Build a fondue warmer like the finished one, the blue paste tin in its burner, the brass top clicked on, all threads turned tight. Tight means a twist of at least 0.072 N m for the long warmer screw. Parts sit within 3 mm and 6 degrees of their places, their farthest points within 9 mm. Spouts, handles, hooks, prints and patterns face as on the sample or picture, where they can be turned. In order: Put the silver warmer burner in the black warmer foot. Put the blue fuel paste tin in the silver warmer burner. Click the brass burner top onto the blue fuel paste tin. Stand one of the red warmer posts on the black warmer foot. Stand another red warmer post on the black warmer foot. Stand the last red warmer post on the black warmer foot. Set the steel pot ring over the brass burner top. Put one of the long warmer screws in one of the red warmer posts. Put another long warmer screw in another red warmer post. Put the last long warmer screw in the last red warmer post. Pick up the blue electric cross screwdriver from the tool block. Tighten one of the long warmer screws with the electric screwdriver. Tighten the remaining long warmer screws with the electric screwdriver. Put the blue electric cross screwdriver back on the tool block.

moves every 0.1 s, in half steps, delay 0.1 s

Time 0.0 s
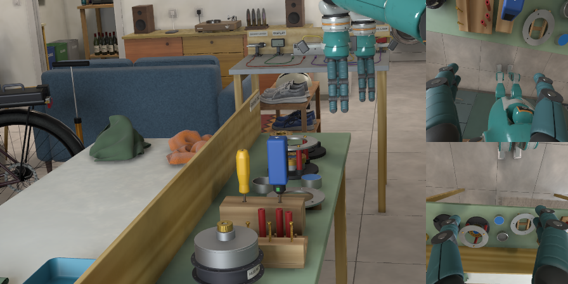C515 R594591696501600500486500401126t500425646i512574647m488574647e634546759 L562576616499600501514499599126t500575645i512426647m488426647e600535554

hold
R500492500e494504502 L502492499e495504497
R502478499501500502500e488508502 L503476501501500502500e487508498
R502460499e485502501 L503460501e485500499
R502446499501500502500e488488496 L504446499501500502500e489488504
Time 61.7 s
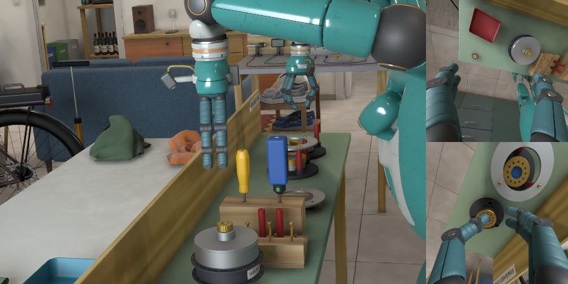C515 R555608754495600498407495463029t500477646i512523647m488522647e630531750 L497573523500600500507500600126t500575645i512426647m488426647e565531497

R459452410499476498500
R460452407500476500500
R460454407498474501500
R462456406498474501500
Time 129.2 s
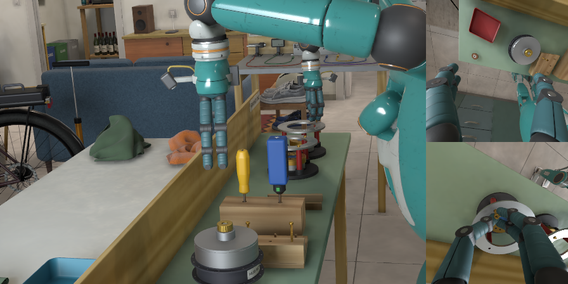C515 R571628788501599488521488403000t500494645i512508646m488505647e623537753 L497573523500600500507500600126t500575645i512426647m488426647e565531497

Rt500487500i500510500m500512500
Rt500492500i500506500
Rt500497500
hold
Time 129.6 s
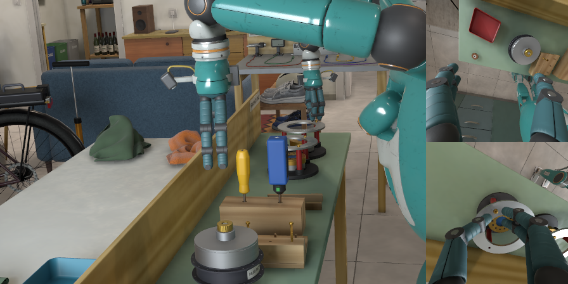C515 R571628788501599488521488403019t500481646i512517647m488517646e623537753 L497573523500600500507500600126t500575645i512426647m488426647e565531497

R500498500
R500494500
R498488497t500499500i500502500m500501500
R492478477
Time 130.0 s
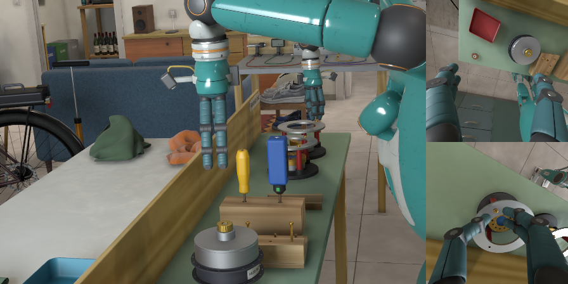C515 R571627788501599488521488403020t500481646i512518647m488518646e624536753 L497573523500600500507500600126t500575645i512426647m488426647e565531497

R483468454i500501500m500501500
R473460432500498500500
R467458414
R467458410499498498500
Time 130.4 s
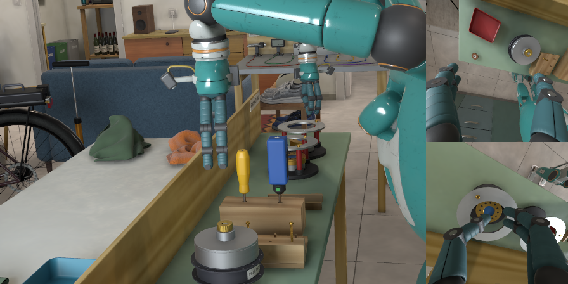C515 R566618774501599488522488403022t500480646i512519647m488519646e628532751 L497573523500600500507500600126t500575645i512426647m488426647e565531497

R466458408499498498500
R467460407
R468462404498498501500
R468462404498496501500
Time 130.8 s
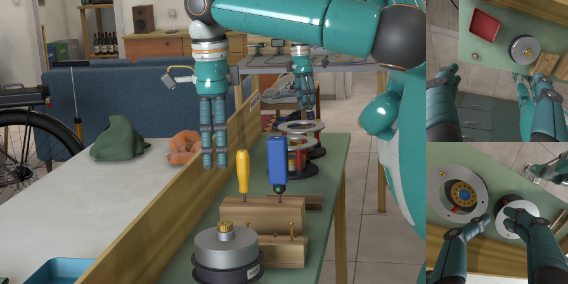C515 R558609753501599488523488404022t500480646i512519647m488519646e630530750 L497573523500600500507500600126t500575645i512426647m488426647e565531497

R470464403
R469464402
R470466403499498498500
R471468402
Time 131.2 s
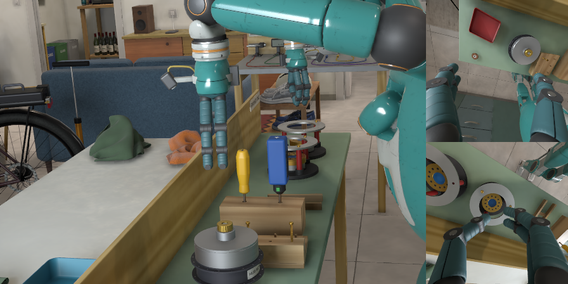C515 R552601732502599488525487404022t500480646i512519647m488519646e624532751 L497573523500600500507500600126t500575645i512426647m488426647e565531497

R471468402497498499500
R473470401498498501500
R475472400498498501500e433516500
R474472398
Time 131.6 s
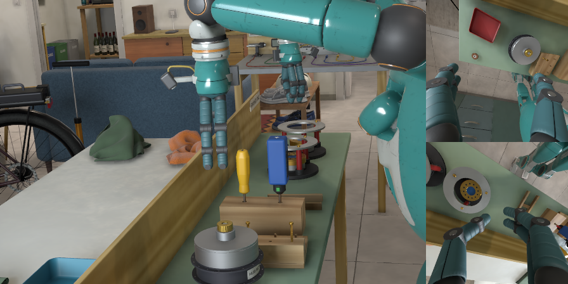C515 R547594710502599487527487405022t500480646i512519647m488519646e612536752 L497573523500600500507500600126t500575645i512426647m488426647e565531497

R474474398497498499500
R475478397497496499500
R477478396
R479478395500498500500
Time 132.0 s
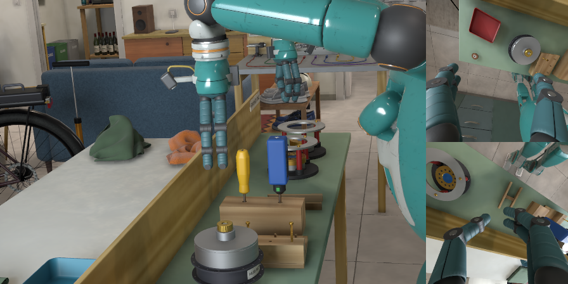C515 R541589687503599487529486405022t500480646i512519647m488519646e592540748 L497573523500600500507500600126t500575645i512426647m488426647e565531497

R480482397500498500500e408498456
R480484394497498499500
R482486393497498499500
R483492395498498501500
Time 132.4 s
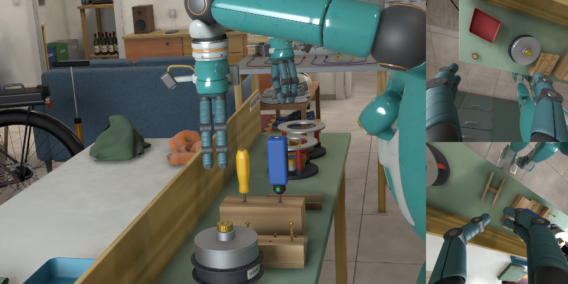C515 R537585664504599487530486406022t500480646i512519647m488519646e571540737 L497573523500600500507500600126t500575645i512426647m488426647e565531497

R485494394498496501500
R485496394
R486500393e435492416
R486506393498498501500e443492413
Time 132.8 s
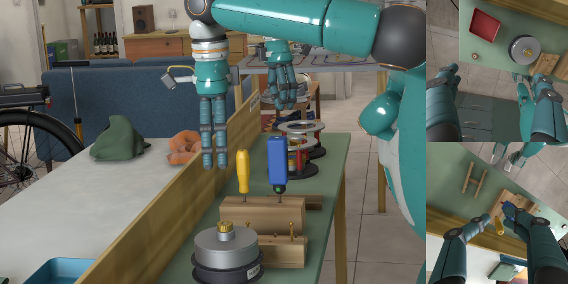C515 R535585640504599487532486406022t500480646i512519647m488519646e555539719 L497573523500600500507500600126t500575645i512426647m488426647e565531497

R488512394498496501500e451500411
R490518395e457504409
R490524395498498501500e463508408
R492534398497498499500e466516408
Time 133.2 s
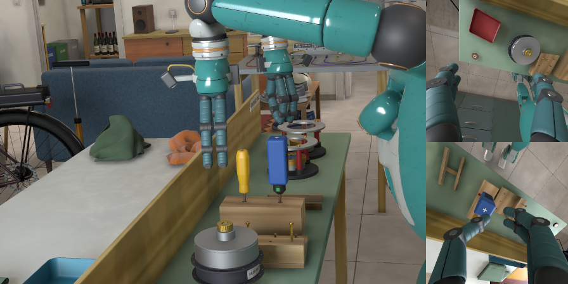C515 R532589617505599486534486407022t500480646i512519647m488519646e545540698 L497573523500600500507500600126t500575645i512426647m488426647e565531497

R492540401498498501500e475518412
R495552406498498501500e480524413
R495558411498498501500
R496570422
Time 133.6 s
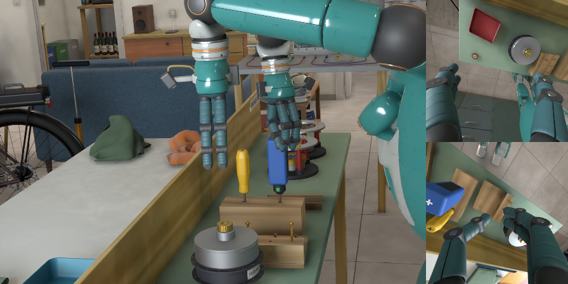C515 R531599596505599486535485408022t500480646i512519647m488519646e540545679 L497573523500600500507500600126t500575645i512426647m488426647e565531497

R497578431498498501500
R499584442
R499586453500498500500
R500570469
